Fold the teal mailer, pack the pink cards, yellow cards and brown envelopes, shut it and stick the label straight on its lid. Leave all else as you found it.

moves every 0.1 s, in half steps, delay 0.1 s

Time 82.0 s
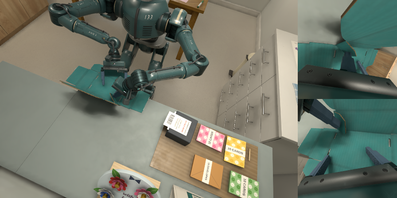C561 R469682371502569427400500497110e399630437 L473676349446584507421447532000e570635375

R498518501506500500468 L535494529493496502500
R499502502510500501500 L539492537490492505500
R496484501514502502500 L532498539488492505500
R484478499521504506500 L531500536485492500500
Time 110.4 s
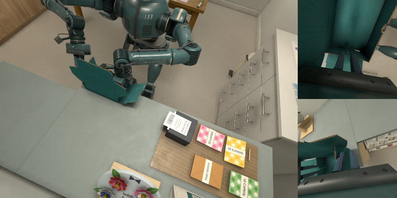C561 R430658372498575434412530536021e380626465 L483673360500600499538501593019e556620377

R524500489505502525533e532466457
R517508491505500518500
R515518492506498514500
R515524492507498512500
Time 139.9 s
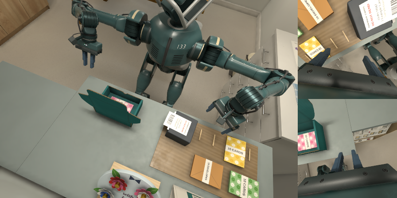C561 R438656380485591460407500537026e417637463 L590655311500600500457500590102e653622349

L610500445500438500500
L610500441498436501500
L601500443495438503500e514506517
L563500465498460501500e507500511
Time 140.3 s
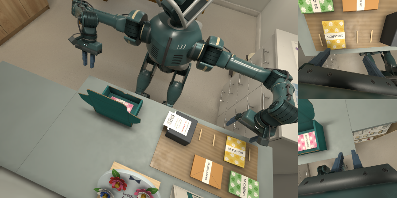C561 R438656380485591460407500537026e417637463 L617655298498600499418499557102e660628354

L522498488498486499500
hold
hold
hold
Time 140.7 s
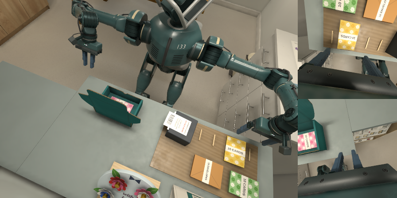C561 R438656380485591460407500537026e417637463 L625655294498600498409499542102e661628356

hold
L496500499
L496500499
hold
hold
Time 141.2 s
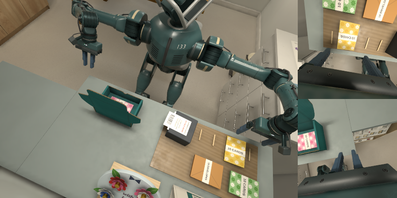C561 R438656380485591460407500537026e417637463 L625654294498600497409499542102e660628355

L481522471498494487500
L467544448497488476500
L474560455498492480500
L490568476497496491500
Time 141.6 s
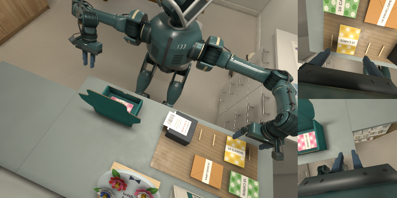C561 R438656380485591460407500537026e417637463 L621659288507600496408508538102e656626351

L503572489
L508572494
L509560497500500500500
L507544498
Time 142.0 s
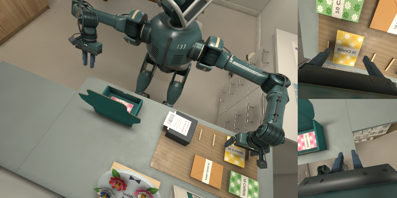C561 R438656380485591460407500537026e417637463 L621675285512599495408513536102e656630349

L502528499
L502520499500500500491
L502510499
hold
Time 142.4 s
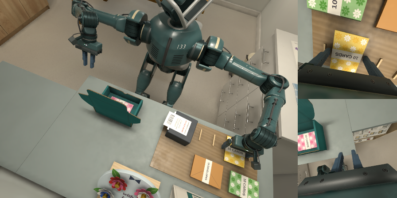C561 R438656380485591460407500537026e417637463 L622682284512599495408513536100e656632350

L500500500500500500491
hold
L499500502500500500491
hold
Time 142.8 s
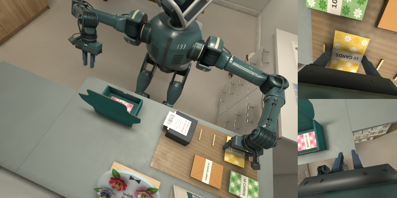C561 R438656380485591460407500537026e417637463 L622682284512599495408513536089e657632350

L500500500500500500491
L500498500
L498490499
L496476501e496484499
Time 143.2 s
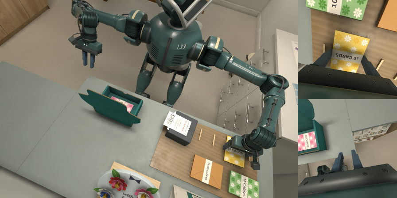C561 R438656380485591460407500537026e417637463 L622682285512599496408513536087e657632350

L483448507
L476422511
L484410510
L497412503
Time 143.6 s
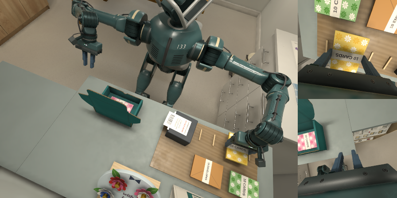C561 R438656380485591460407500537026e417637463 L618669286512599495408513536087e655628349

L494442505500504500500
L483480509500510500500
L466498515502518501500
L451498523504526501500
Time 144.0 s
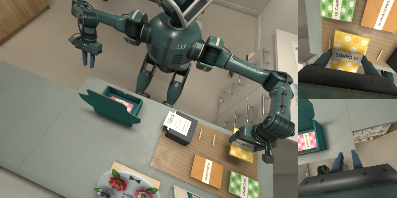C561 R438656380485591460407500537026e417637463 L617659287512599495409513539087e654624348

L434498530504536501500
L422500537504542501500e484484489
L410500544504548501500e477480485
L400498547503552503500e470478481
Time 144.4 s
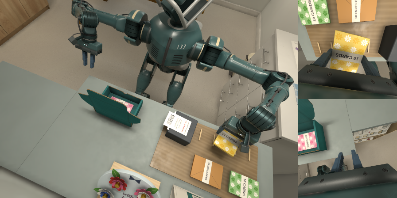C561 R438656380485591460407500537026e417637463 L603659293510599495422511562087e651622346

L389498550505554504500
L384498553506556502500
L377500555506558502500
L373500556505558504500e423470464
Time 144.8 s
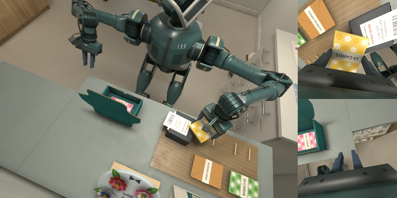C561 R438656380485591461407500537026e417637463 L576659306506600495458507591087e642618340

L368498556505558504500
L368498556505556504500
L369500555505552504500
L367500552503548503500e385484478
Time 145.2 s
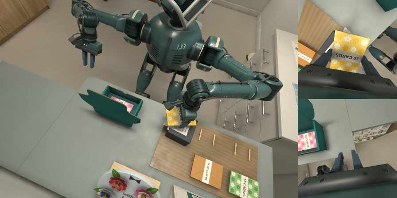C561 R438656380484591461407500537026e417637463 L547658318502600497500503600087e623612332

L373500547503542503500e384484488
L377498542503536503500e386490497
L385500536501526502500e390496505
L390500532501518502500e394500512
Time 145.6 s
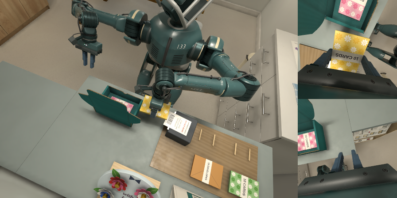C561 R438656380484591461407500537026e417637463 L520658328501600500530500595087e597609329

L398500526499512502500e401502518
L408504520499504502500e410506521
L413510518e415510525
L416518515e416512529
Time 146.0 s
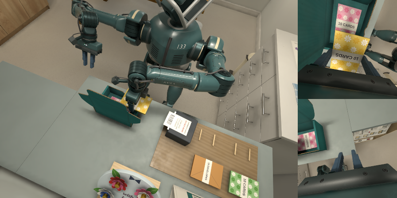C561 R438656380484591460407500537026e417637463 L498659334500600500537499593087e575610333

L419522513
L426522511
L455514505
hold
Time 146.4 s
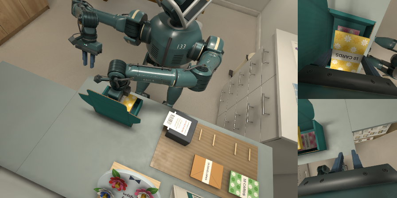C561 R438656380485591461407500537026e417637463 L481664338500600500538499593087e557614340

hold
hold
hold
hold
hold
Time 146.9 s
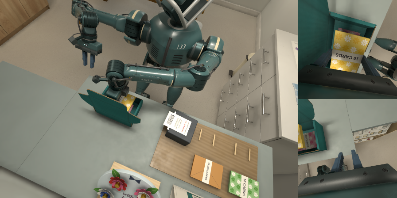C561 R438656380485591460407500537026e417637463 L481664337500600500537500593087e556614340

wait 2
L495530496
L488560492
L489568495
L496558499e498524493
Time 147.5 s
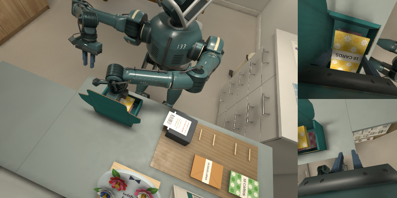C561 R438656380485591460407500537026e417637463 L479670336500600500537500593087e555618340

L500542500e499512496
L502528501
L500518500
L500512500500500500510
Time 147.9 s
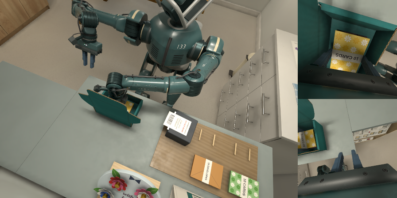C561 R438656380485591460407500537026e417637463 L479680336500600500537500593087e554622338

L500508500500500500508
hold
hold
L500496500
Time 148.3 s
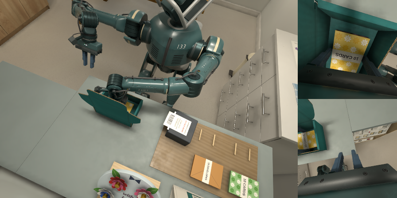C561 R438656380485591460407500537026e417637463 L479682336500600500537500593095e554623338

L500478500
L502456501
L505430504
L516416503e512454508
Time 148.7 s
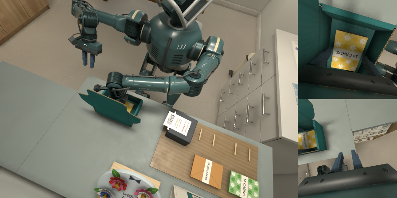C561 R438656380485591460407500537026e417637463 L479677336500600500537500593095e555621339

L558418501e555448485
L601434497e598454465
L617458487e612468461
L613480480e608486466
